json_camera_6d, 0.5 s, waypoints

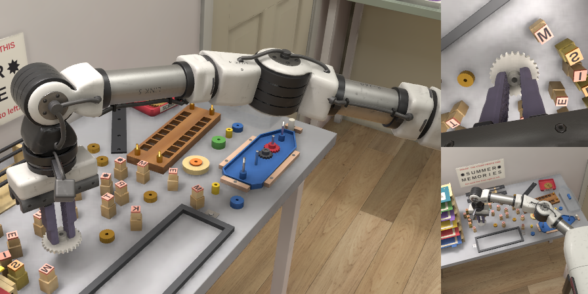R -234 124 800, -6 85 53, -78 29 -55, 15. Camera 602, 5 -85 -53
{"arm": {"position": [-0.234, 0.124, 0.800], "rotation": [0.623, 0.445, -0.644, -0.780, 0.291, -0.554], "gripper": 0.015}}

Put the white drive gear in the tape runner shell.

{"arm": {"position": [-0.162, 0.069, 0.837], "rotation": [0.376, 0.507, -0.775, -0.925, 0.158, -0.346], "gripper": 0.010}}
